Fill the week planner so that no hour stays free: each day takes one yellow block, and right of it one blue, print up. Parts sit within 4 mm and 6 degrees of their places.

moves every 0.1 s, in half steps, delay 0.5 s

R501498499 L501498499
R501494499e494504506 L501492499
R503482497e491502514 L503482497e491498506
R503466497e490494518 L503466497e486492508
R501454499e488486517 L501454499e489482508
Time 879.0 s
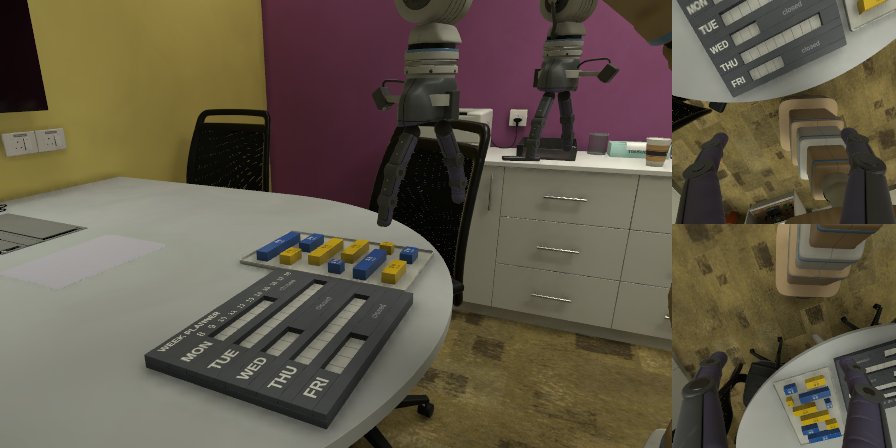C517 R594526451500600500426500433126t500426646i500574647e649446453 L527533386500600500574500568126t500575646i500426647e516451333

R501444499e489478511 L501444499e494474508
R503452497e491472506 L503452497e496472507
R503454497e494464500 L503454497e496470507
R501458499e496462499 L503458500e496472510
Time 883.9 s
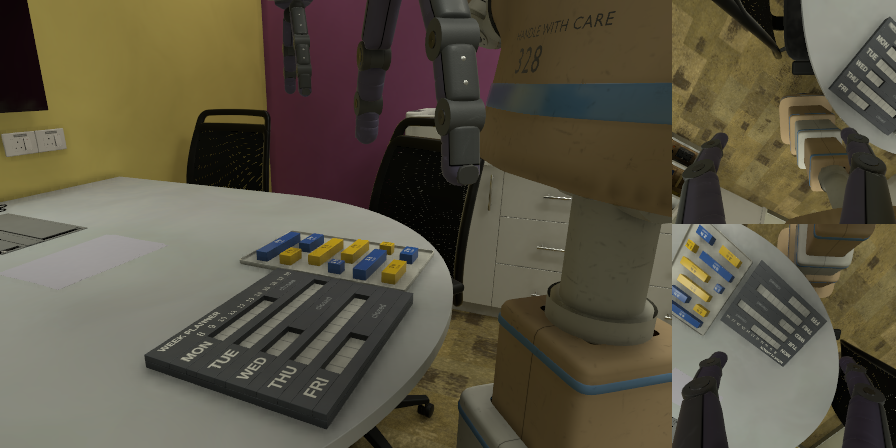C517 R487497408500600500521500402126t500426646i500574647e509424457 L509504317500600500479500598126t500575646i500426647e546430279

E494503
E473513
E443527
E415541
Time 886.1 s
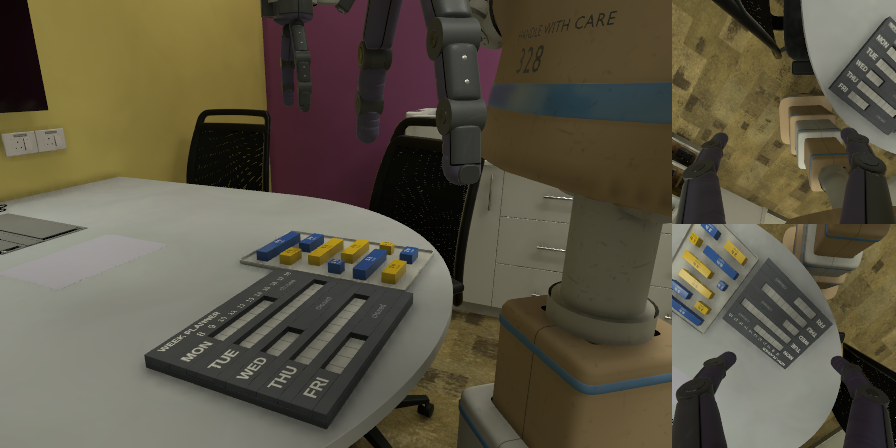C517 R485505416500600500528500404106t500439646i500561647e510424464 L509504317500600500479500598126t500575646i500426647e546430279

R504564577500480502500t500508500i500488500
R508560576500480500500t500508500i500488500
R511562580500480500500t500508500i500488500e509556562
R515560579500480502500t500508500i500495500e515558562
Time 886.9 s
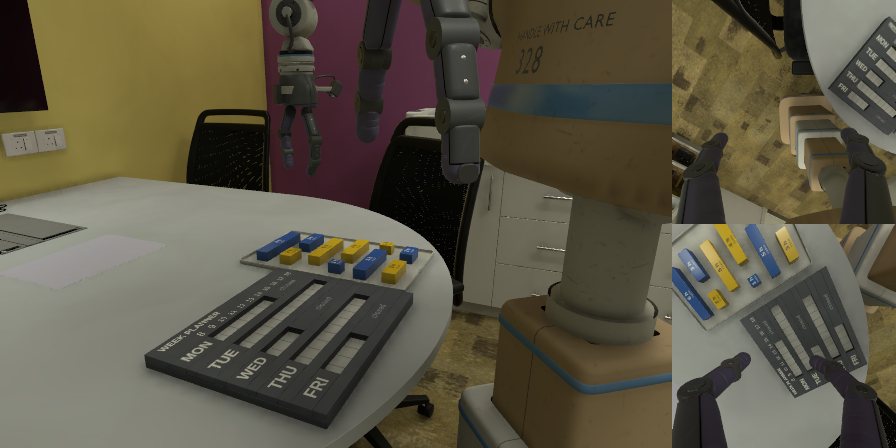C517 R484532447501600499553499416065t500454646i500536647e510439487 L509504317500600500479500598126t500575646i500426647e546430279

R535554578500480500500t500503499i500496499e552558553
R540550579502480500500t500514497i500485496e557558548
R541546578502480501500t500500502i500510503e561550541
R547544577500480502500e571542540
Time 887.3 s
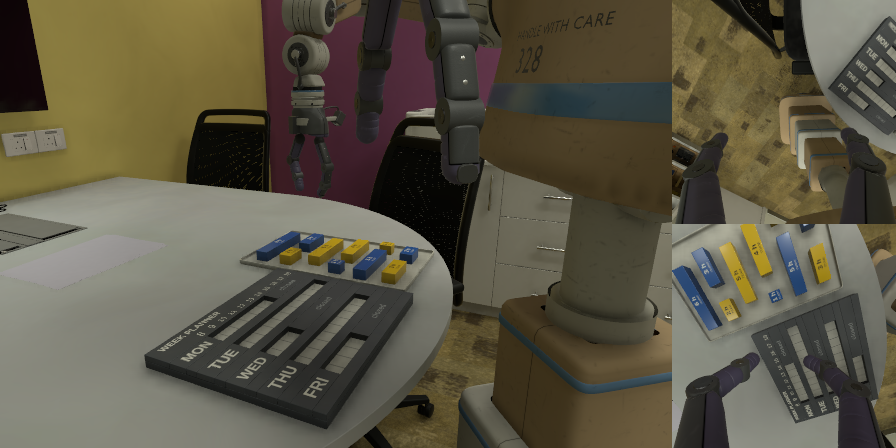C517 R488547467500600500567500426047t500466646i500529647e518455505 L509504318500600500479500598126t500575646i500426647e546430279

R551538574500480502500t500495502e574532534
R557538573500480500500t500498500e576528527
R558538568502480500500e571522522
R543542549502482501500e540512511
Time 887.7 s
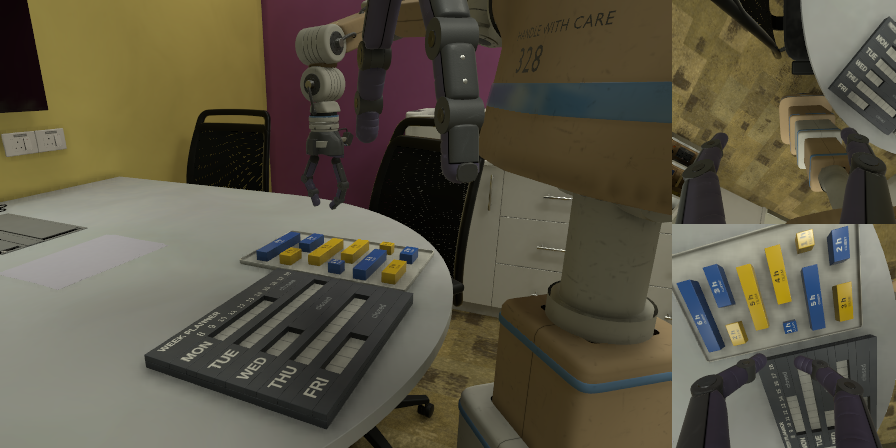C517 R496559484500600500577499437025t500476644i500517644e532467517 L509504318500600500479500598126t500575646i500426647e546430279

R525548527502486501500e505502503
R510538508500490500500e485500497
R502524500500494500500e483500498
R502514500e487500497
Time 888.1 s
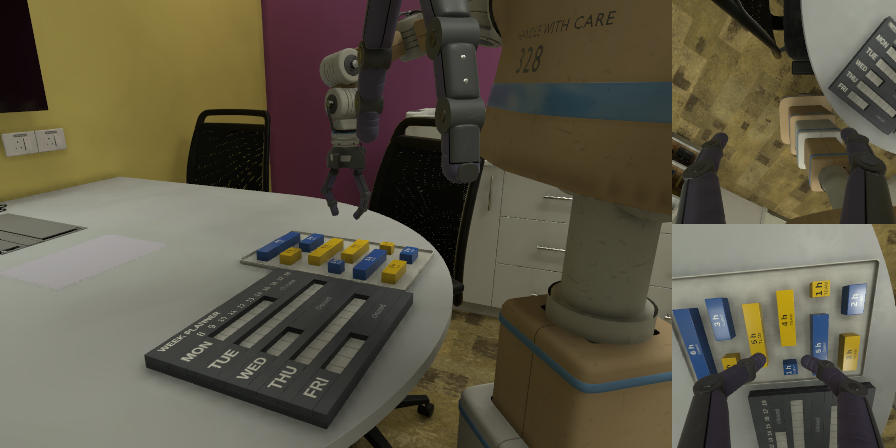C517 R507569500500600499586499449040t500471646i500528647e548474523 L509504318500600500479500598126t500575646i500426647e546430279

R504504499e492500500
R503498497e496498499
hold
hold
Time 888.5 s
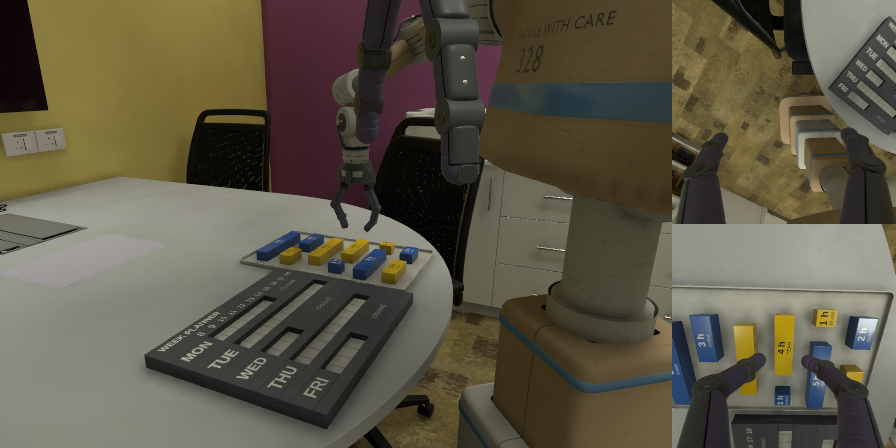C517 R510577504501600500590499456041t500471646i500528647e549474523 L509504318500600500479500598126t500575646i500426647e546430279

hold
hold
hold
R503494497
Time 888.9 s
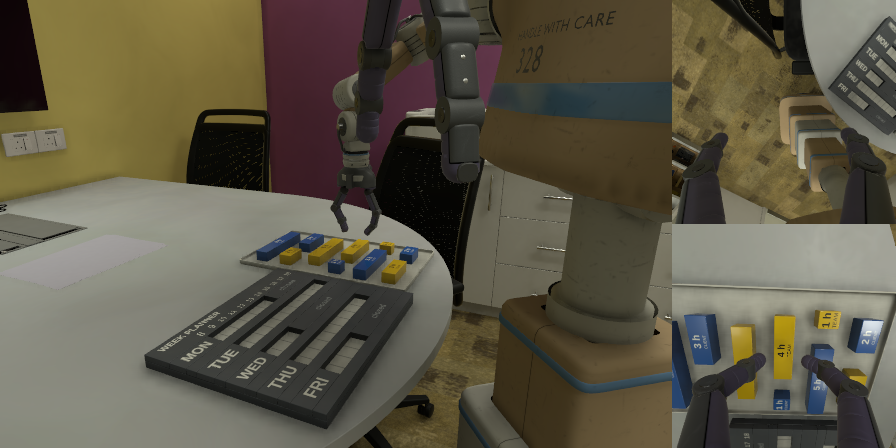C517 R510579504500600500590500456041t500471646i500528647e548474523 L509504318500600500479500598126t500575646i500426647e546430279

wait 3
R501510498
R501522494
R499528494
R499530496
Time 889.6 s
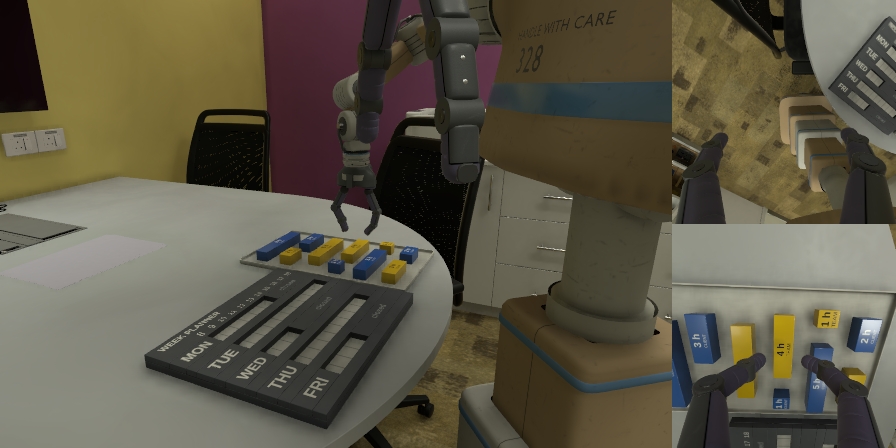C517 R510578504500600500590500456041t500471646i500528647e548474523 L509504318500600500479500598126t500575646i500426647e546430279

R501526496500498502500
R503520497
R504514499e493508496
R501506498e497508497
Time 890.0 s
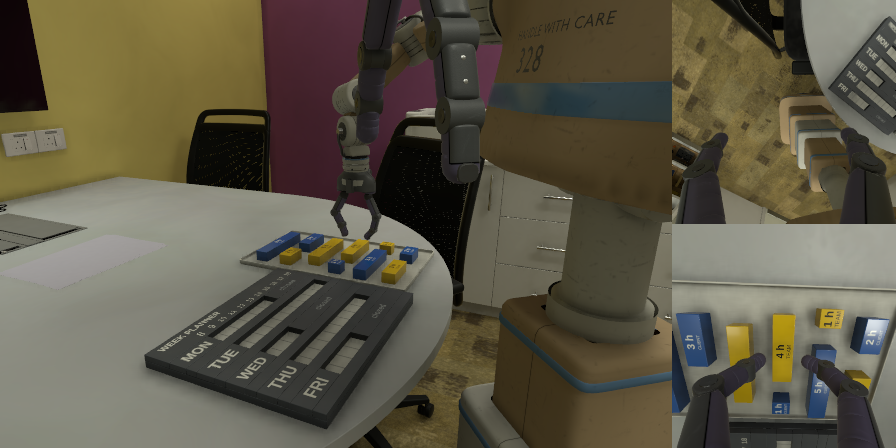C517 R510582503500600500590500456041t500471646i500528647e546474522 L509504318500600500479500598126t500575646i500426647e546430279

hold
R502498500
hold
hold
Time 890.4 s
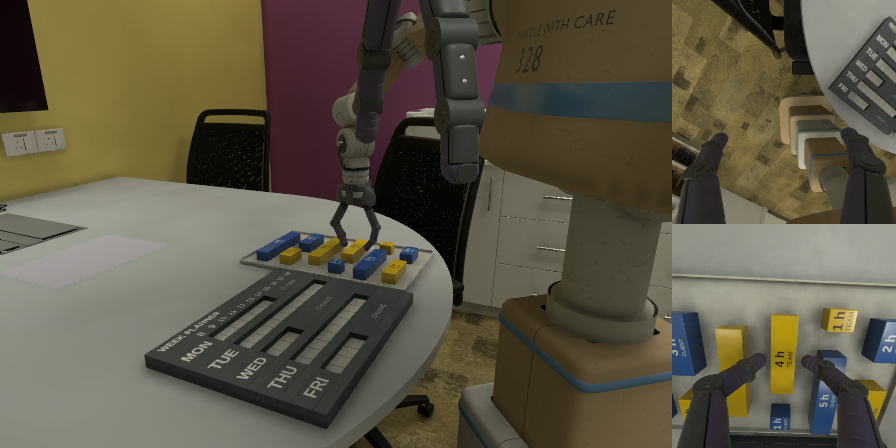C517 R510588503500600500590500457041t500471646i500528647e541476520 L509504318500600500479500598126t500575646i500426647e546430279

Rt500505500i500495500
hold
Rt500505500i500495500
Rt500505500i500495500
Rt500505500i500495500
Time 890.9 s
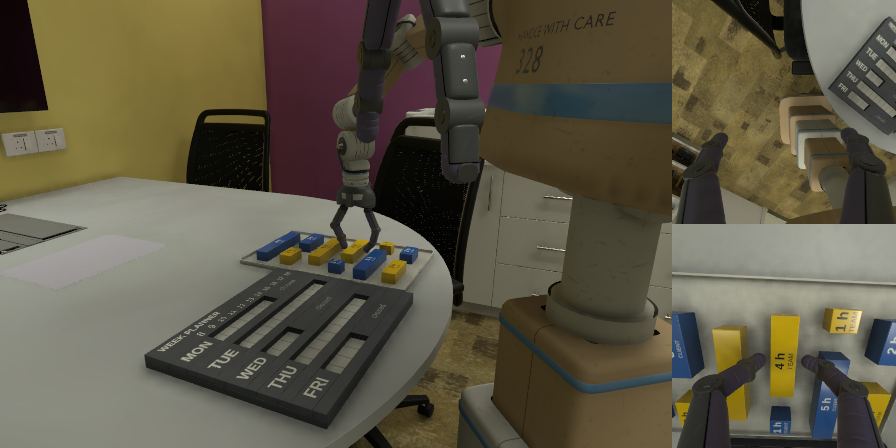C517 R510589503500600500590500457041t500471646i500528647e541476520 L509504318500600500479500598126t500575646i500426647e546430279

Rt500505500i500495500
Rt500503499i500494498
Rt500509496i500484494
Rt500516493i500475489
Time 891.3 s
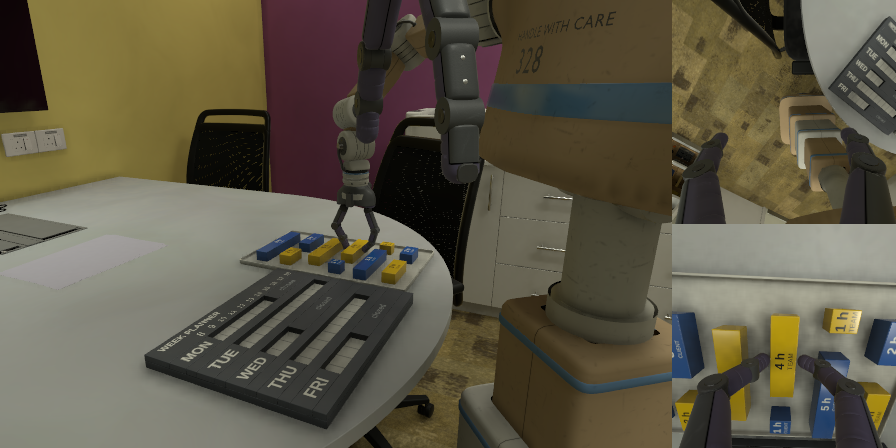C517 R510589503500600500590500457031t500476646i500523647e541476520 L509504318500600500479500598126t500575646i500426647e546430279

Rt500517493i500475489
R501494498t500517493i500474489
R501484498
R501470498t500517494
R495456489
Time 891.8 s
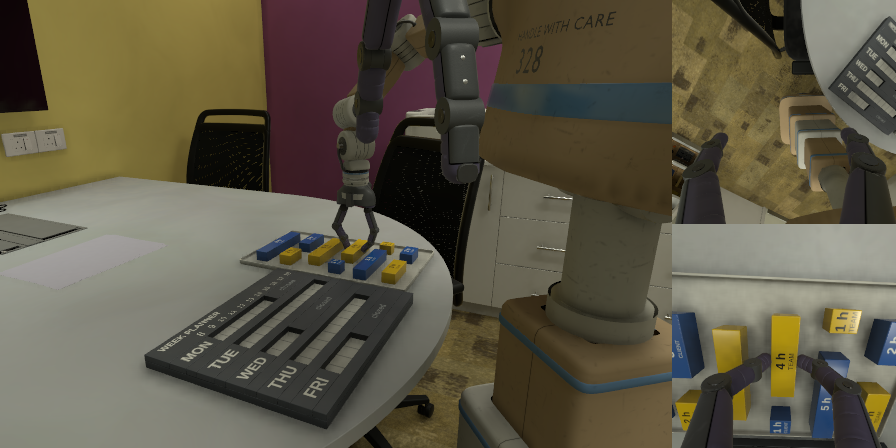C517 R510589503500600500590500457025t500479646i500520646e541476520 L509504318500600500479500598126t500575646i500426647e546430279

R488446474
R471452449
R458466428
R448482414
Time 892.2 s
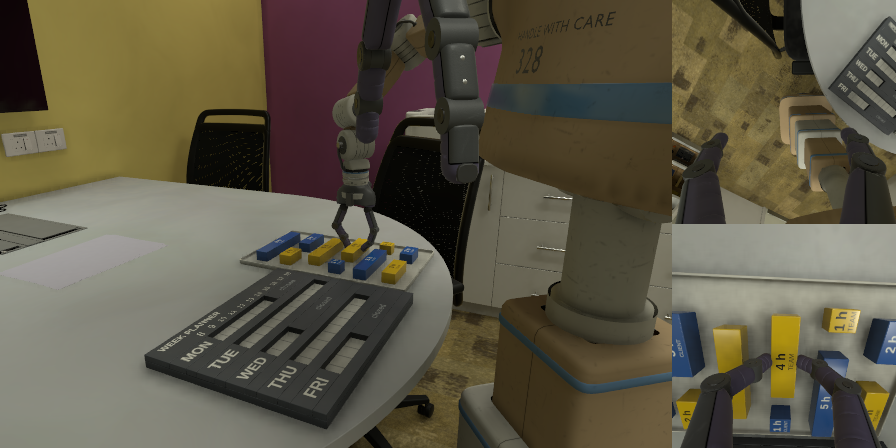C517 R510588503500600500590500457024t500479645i500520646e541476521 L509504318500600500479500598126t500575646i500426647e546430279

R448492412
R450496413
R450496411
R450496411
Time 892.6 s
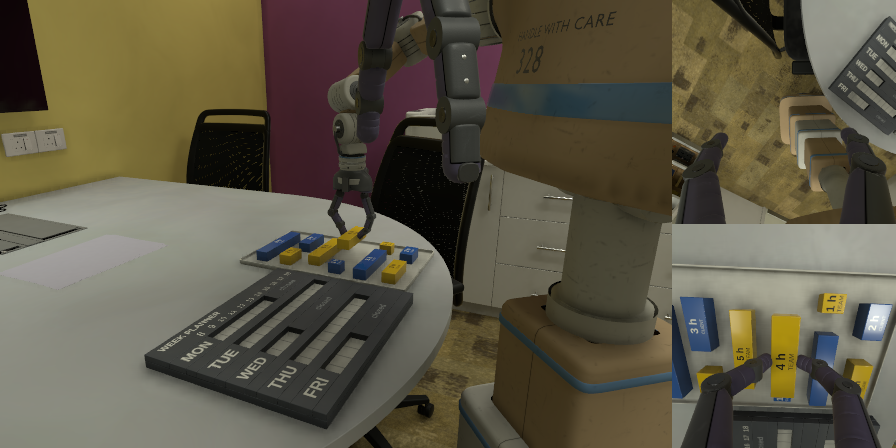C517 R505578495499600500590501457024t500479646i500520646e538474519 L509504318500600500479500598126t500575646i500426647e546430279

R450496413
R450496413e432502424
R448496414
R448496414
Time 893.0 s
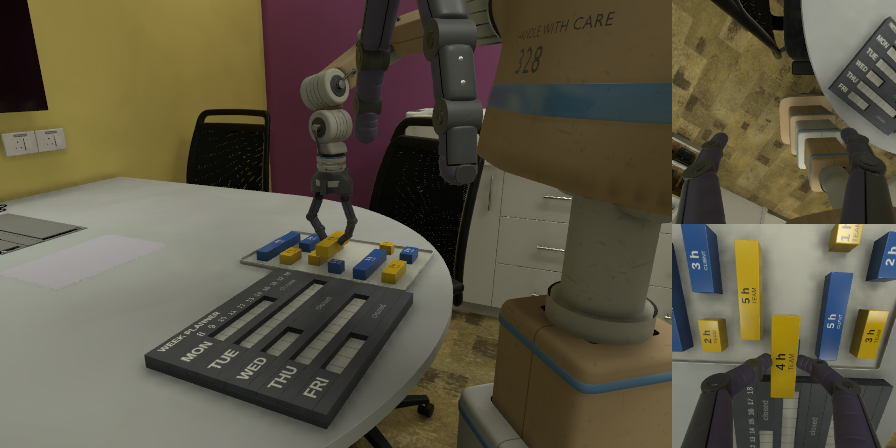C517 R493576476500600500590500457024t500479646i500520646e520476508 L509504318500600500479500598126t500575646i500426647e546430279

R450496413
R451496415
R451496415
R450496413
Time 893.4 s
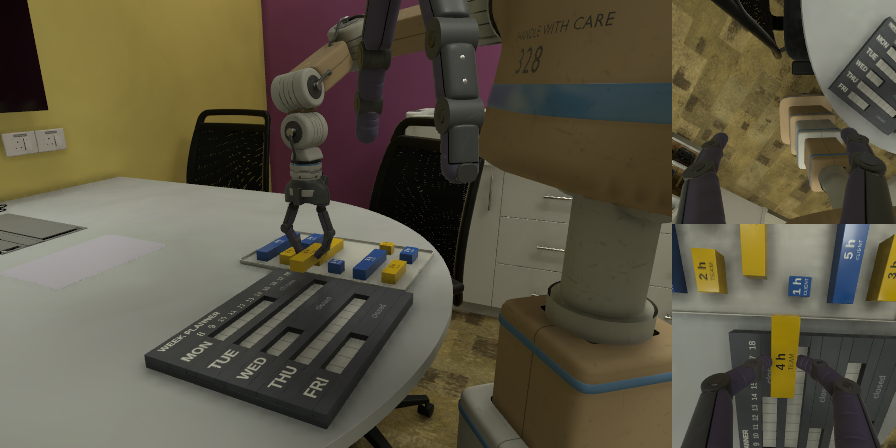C517 R482576457500600500590500457024t500479646i500520646e505477492 L509504318500600500479500598126t500575646i500426647e546430279

R450496413
R458500428
R468504442
R479506462
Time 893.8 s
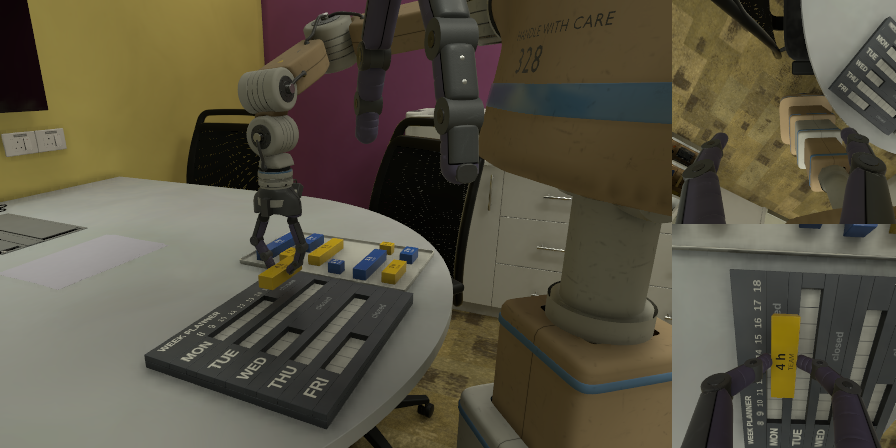C517 R470576439500600500590500456024t500479646i500520646e497479473 L509504318500600500479500598126t500575646i500426647e546430279

R489508478
R496508491
R500506498
hold
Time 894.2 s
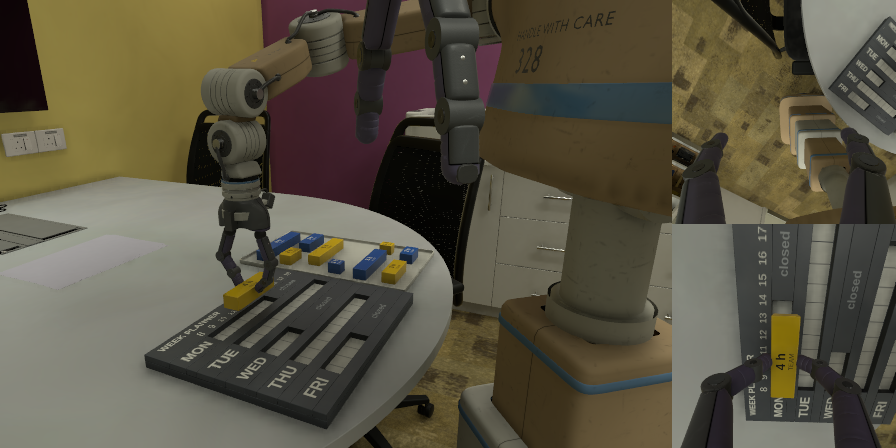C517 R460577421501600500590499457024t500479646i500520646e494481453 L509504317500600500479500598126t500575646i500426647e546430279

hold
hold
hold
hold
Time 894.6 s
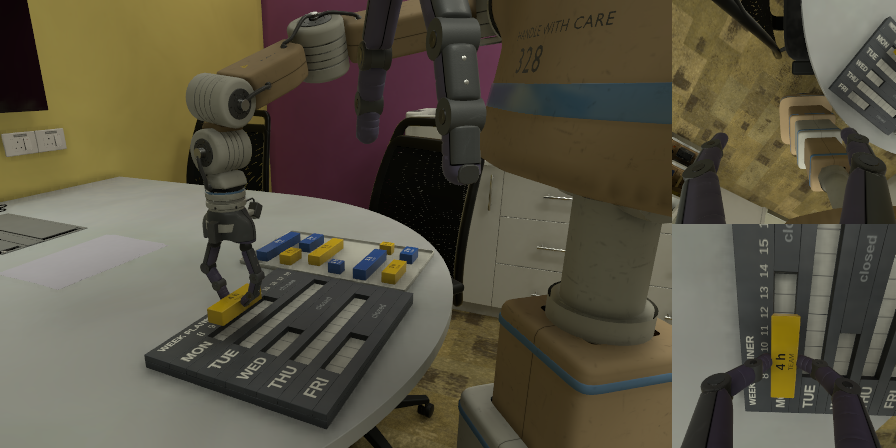C517 R457579417500600500590500457024t500479646i500520646e494483447 L509504317500600500479500598126t500575646i500426647e546430279

R505498505
hold
hold
R504496501
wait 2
